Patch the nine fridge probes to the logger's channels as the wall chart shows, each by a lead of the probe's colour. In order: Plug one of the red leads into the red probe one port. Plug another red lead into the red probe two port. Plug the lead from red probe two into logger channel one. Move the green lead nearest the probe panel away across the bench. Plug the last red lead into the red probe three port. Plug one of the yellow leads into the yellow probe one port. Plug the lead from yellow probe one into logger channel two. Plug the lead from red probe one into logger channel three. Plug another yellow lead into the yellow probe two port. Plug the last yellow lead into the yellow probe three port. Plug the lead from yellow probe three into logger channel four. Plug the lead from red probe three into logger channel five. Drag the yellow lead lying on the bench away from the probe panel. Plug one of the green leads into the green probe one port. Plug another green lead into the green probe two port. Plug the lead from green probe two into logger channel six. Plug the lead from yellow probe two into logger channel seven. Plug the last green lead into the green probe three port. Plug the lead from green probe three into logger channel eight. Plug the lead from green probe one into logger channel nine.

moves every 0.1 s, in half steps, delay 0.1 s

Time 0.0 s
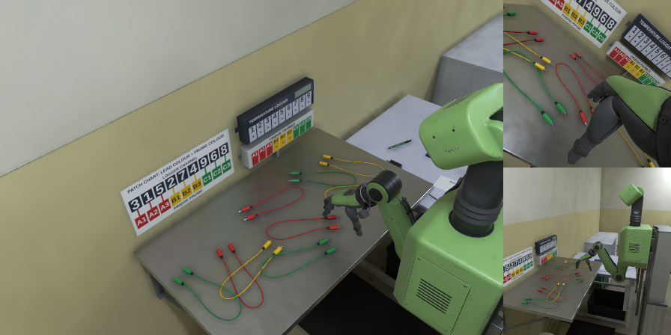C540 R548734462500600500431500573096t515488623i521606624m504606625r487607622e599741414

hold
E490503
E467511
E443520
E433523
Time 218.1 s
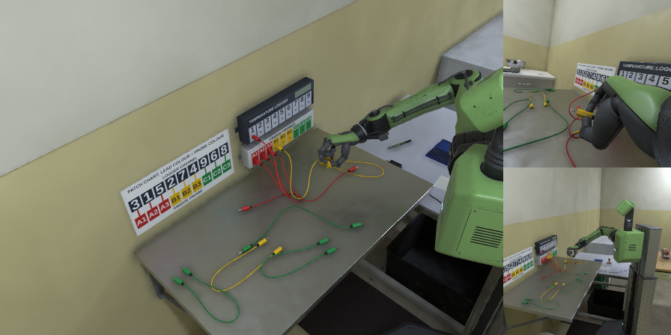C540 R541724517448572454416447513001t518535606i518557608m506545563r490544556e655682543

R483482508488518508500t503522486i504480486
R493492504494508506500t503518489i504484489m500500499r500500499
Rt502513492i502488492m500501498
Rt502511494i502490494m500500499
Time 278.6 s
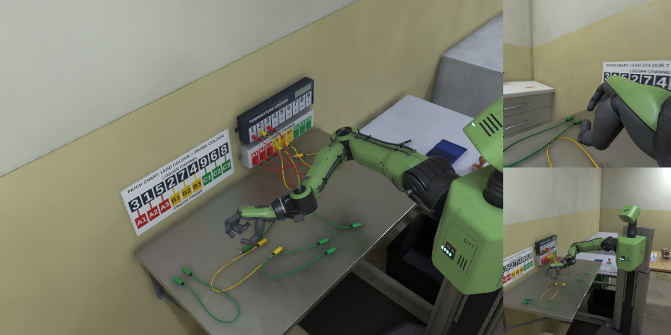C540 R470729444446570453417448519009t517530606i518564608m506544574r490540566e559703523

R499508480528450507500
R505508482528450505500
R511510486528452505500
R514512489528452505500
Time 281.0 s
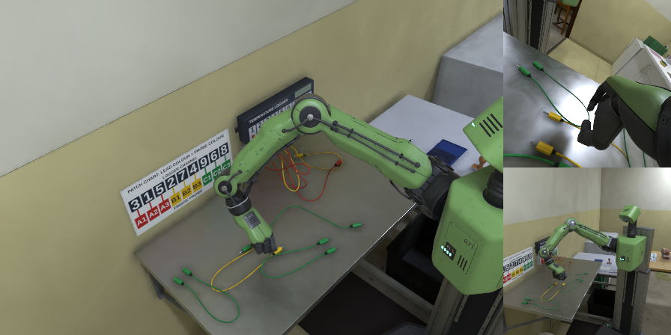C540 R490739446504600508565503424009t517530606i518564608m506544574r490540566e523648471

R506528506
R502510504500500500500
hold
hold
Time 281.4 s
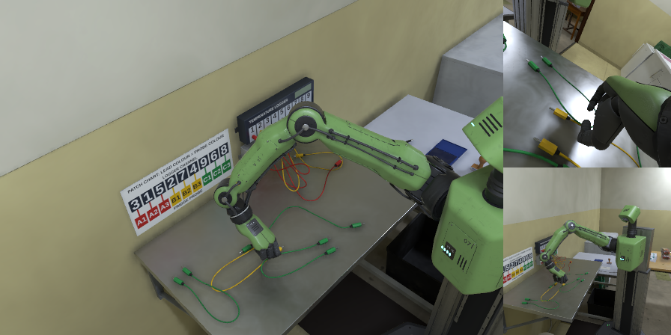C540 R491744447505600509567503426009t517530606i518564608m506544574r490540566e522650471

hold
hold
R500500498
hold
hold
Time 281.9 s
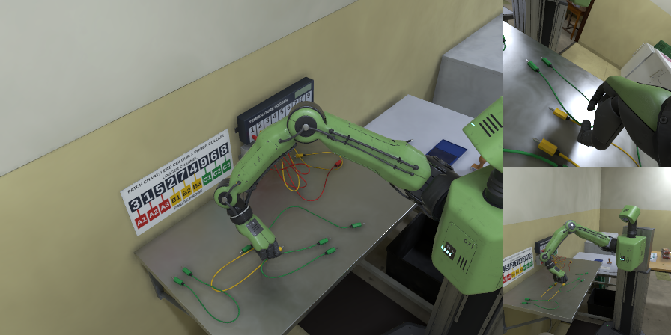C540 R491744447505599509567504426009t517530606i518564608m506544574r490540566e522650471

R500498498
hold
R502502502
R514512513496502494500
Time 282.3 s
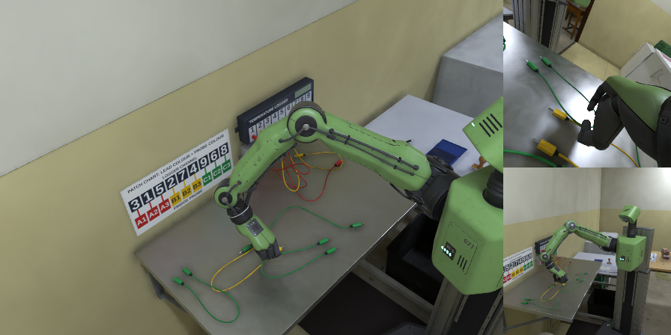C540 R491744447505599509567503426009t517530606i518564608m506544574r490540566e522649471

R527524525490504490500
R531538529490504490500
R527546525494504494500
R516542513
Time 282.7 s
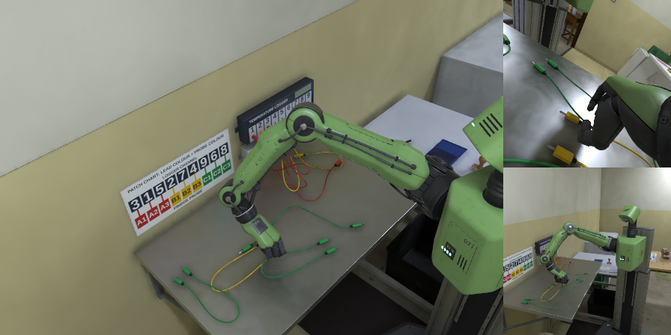C540 R497751452511599503565495424009t517530606i518564608m506544574r490540566e522655478

R506530504502500502500
R500518500
hold
hold
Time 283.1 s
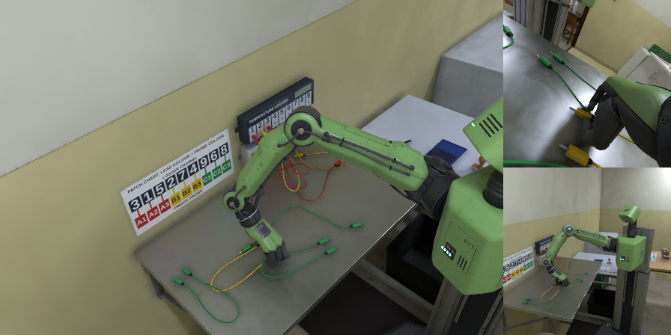C540 R497756453510599504565496424009t517530606i518564608m506544574r490540566e521657478

Rt500504500i500496500
Rt500505500i500495500
Ri500495500
Rt501498500i501494500
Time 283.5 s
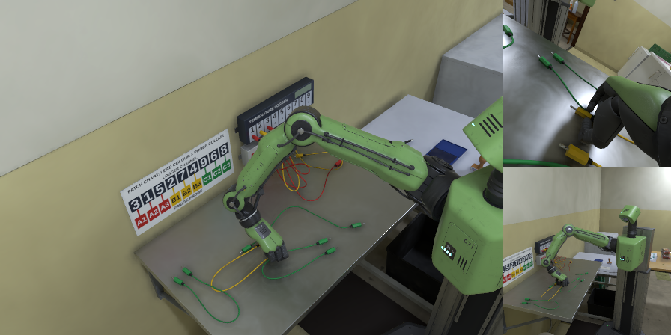C540 R497756453510599504565496424004t517533607i518561609m506544574r490540566e521657477

Ri501494500
Ri501494499
Ri501493499
Ri501493498
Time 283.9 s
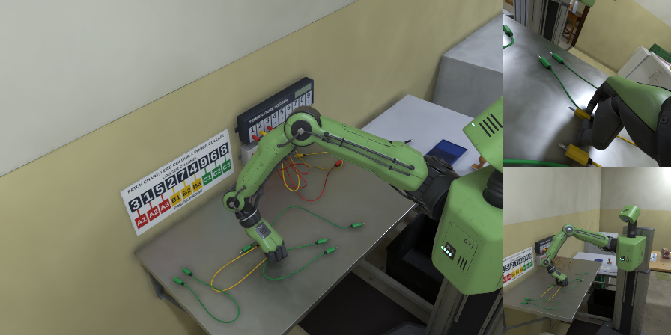C540 R497756453510599504565496424005t518530607i519556609m506544574r490540566e521657477

Ri501493498
Rt500505498i501495496m500500499r500500499
Rt500510496i502491493m500500497r500500497
Rt501513494i503487491
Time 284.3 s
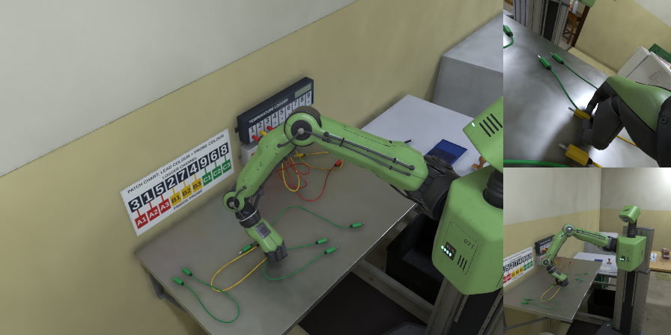C540 R497756453510599504565496424002t518532607i519556610m506544573r490540565e521657477

Rm500500497r500500497
Rt500511494m500500497r500500497
Rm500500497
Rt500511494m500500497r500501497
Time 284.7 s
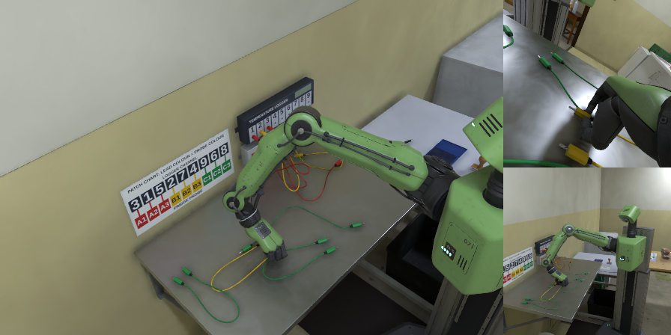C540 R497756453510599504565496424001t518533607i518556610m506544569r490540561e521657477

Ri503485490m500500497r500501497
hold
Rm500500497r500501497
hold
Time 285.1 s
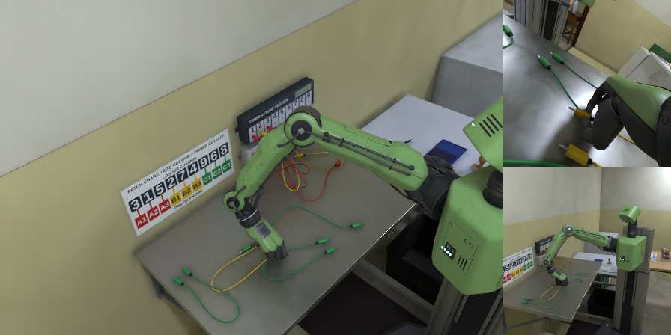C540 R497756453510599504565496424001t518533607i519556610m506544566r490541558e521657477

hold
Rm500501498r500501499
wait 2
Rt501510495i502487491m500500501r500500501
Rt500505498i500495495m500499505r500499504
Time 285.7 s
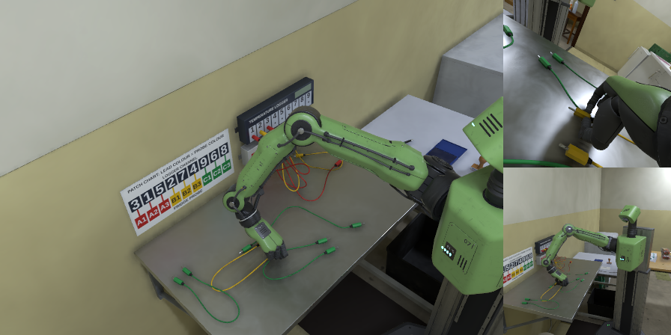C540 R497755453510599504565496424002t518533607i519556610m506545563r490543556e521657477

Rt500499500i500505497m500499509r501497507
Rt499496500i499508497m500499506r500499506
Ri499507498r500499506
Rm500500502r500500504
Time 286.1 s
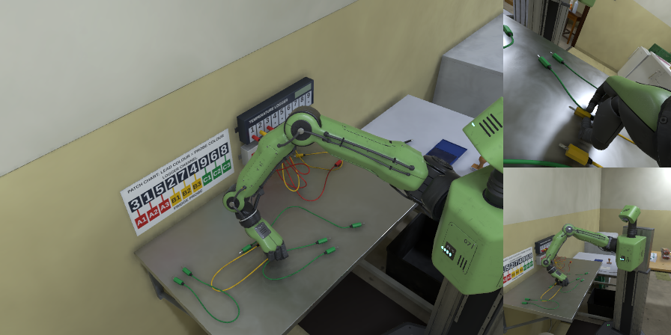C540 R497756453510599504565496424007t518531606i518562607m506543570r490541563e521657477

Ri500501500
R500500498m500500503
R500492498
R498476498498500496500m500500502
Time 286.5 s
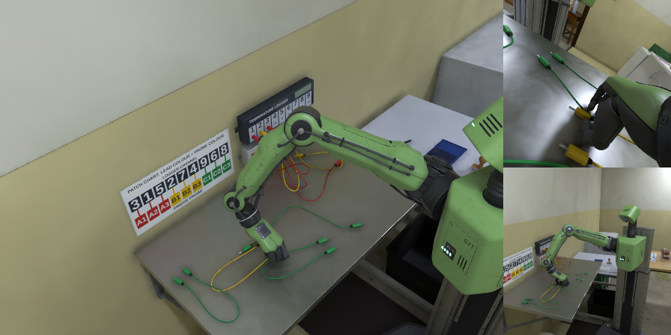C540 R497755452510599504565496424010t517529607i518565607m506543573r490540566e521657477

R492460494498500498500
R483454483502500502500
R475456475508498506500
R471462471510498510500
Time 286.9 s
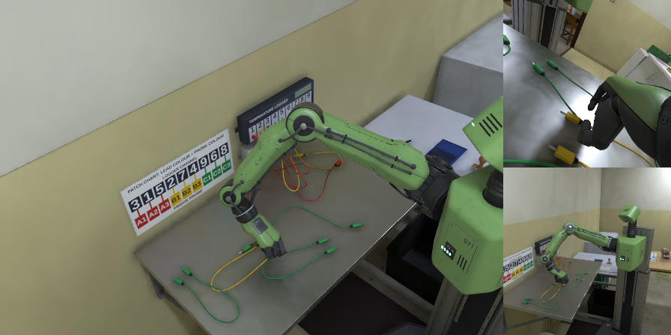C540 R494746450509599506565498424010t517529607i518565607m506543574r490540566e522652475

R477474477508498510500
R488488490
hold
hold
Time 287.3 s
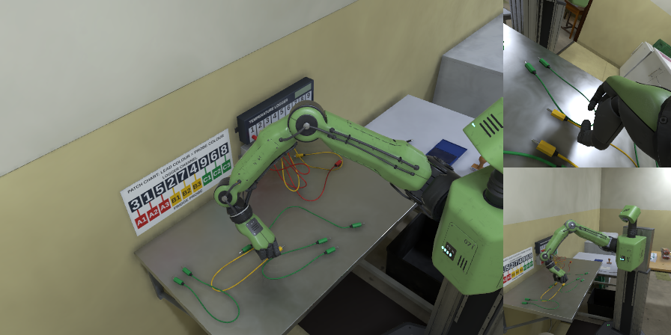C540 R491743447505599509566504425010t517529607i518565607m506543574r490540566e522649471

hold
R514514513496502494500
R527528525492504490500
R533544531490504490500
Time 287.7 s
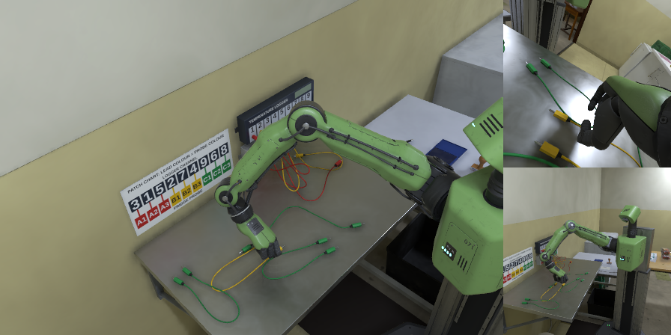C540 R494746449509599506565499424010t517529607i518565607m506543574r490540566e522652475

R529548527492502494500
R517544515498500498500
R506532502
R502518498504498502500
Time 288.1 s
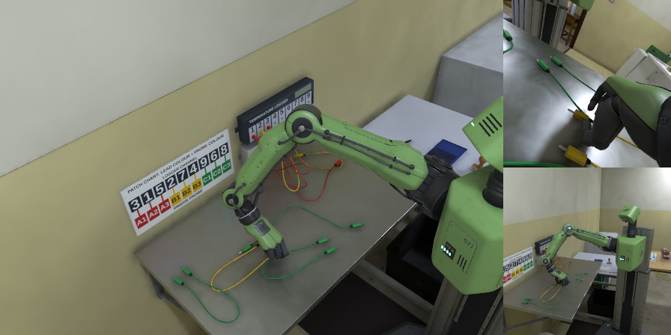C540 R498755453511599503564495423010t517529607i518565607m506543574r490540566e522657478

R500506498
hold
hold
R500500500t500504500i500496501
Rt500505500
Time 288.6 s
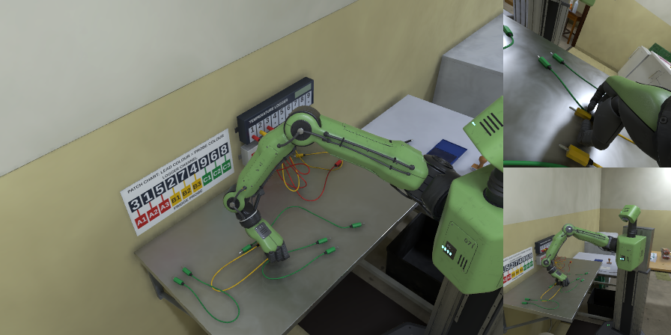C540 R498756453510599504565497424009t517529607i518565607m506543574r490540566e521657477

Ri500495500
Ri501494500
Ri501494500
Rt501499499i501497499
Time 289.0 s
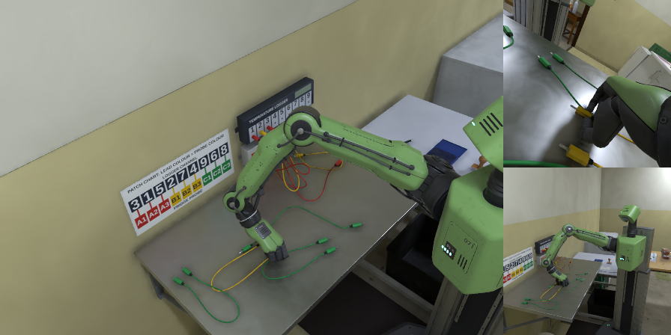C540 R498756453511599504565497424002t517534607i518559609m506543574r490540566e521657477

Rt501506497i501493496m500500498r500500498
Rt502511494i502490493m500500497r500500497
Rt501512494i502489494m500500497
Rm500500497r500500497
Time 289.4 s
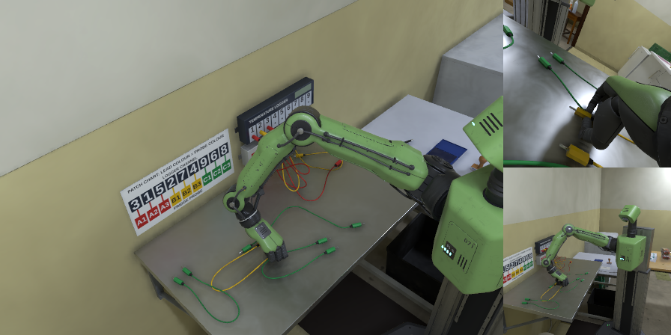C540 R498756453511599504565497424001t518534606i519557608m506543572r490540564e521657477

Rm500500497r500500497
Rm500500497
Rm500500497r500500497
R500496500t501514493i502486492m500500497
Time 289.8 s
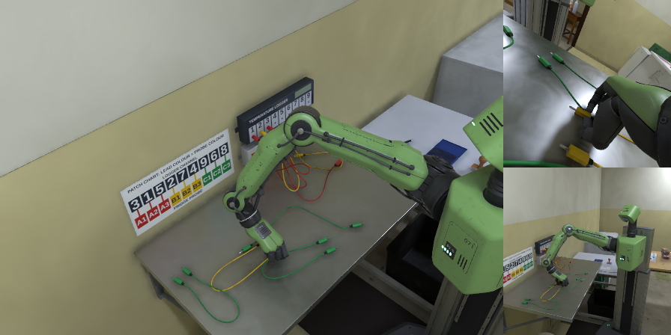C540 R498756453511599504565497424001t518534606i519557608m506543568r490540560e521657477

R498478498498502496500t503521487i504480486m500500497r500501498
R498464498500508494500t503523485i504478483m500500497r500501498
R496470496506524494500t503524484m500501498
R496488494512544494500i505477483m500501498r500501498
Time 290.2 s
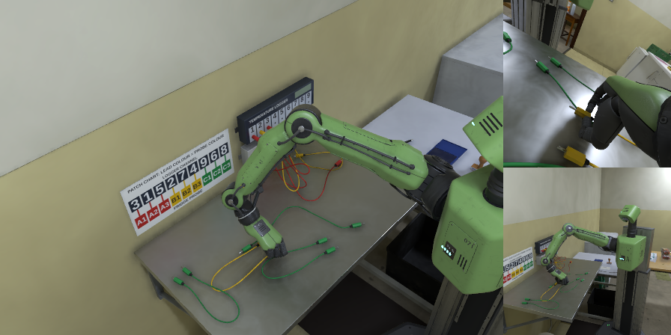C540 R497751452513599504561495421000t518535606i519557608m506543564r490541557e522654479

R494496492512554496500m500501499
R494500492510556494500m500501499r500501499
R494500492506558492500
R494500492504558492500
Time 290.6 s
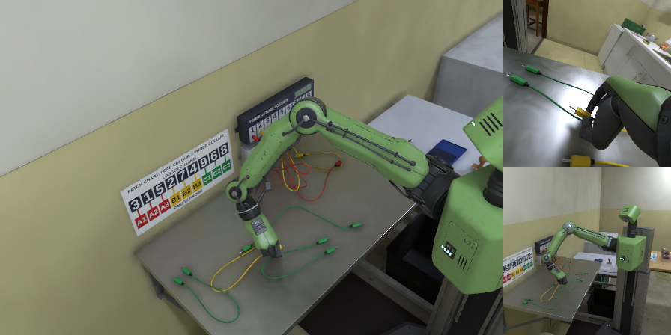C540 R496750451519598507527501404001t518535607i518557609m506545563r490543556e527654487

R494500492500556490500
R494498492498556488500
R494500492495556486500
R494498494493556486500
